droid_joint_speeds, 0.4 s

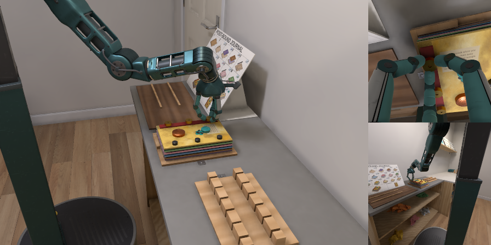R joints 42 35 70 38 -93 111, 498 -291 75, 0 -1 -100, -84 -55 0, 19, tips 0 -17 152, 15 9 152, -16 9 152. Torso joints 695. Base. Camera -73 -1148 630, 42 76 -49, 88 -48 0

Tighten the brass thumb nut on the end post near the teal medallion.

[-0.17, -0.33, 0.61, -0.90, 0.73, 1.85, 0.98, 0.000, 0.021, -0.015, -0.024, -0.014, -0.023, 0.024, -0.016, -0.026, 0.000, 0.000, 0.000, 0.000]
